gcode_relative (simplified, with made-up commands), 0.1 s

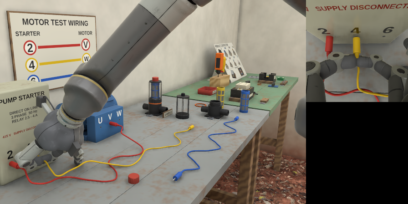R 664 463 40, 63 13 -77, 9 -99 -9, 0, tips 0 -11 154, 30 95 176, 0 6 155, -30 107 170. Base. Camera 21 794 372, 62 -75 -25, -77 -64 1

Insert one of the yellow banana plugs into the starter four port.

G91 G1 X0.7 Y-0.8 Z0.0 A-0.4 B-0.3 C0.5 S0.0
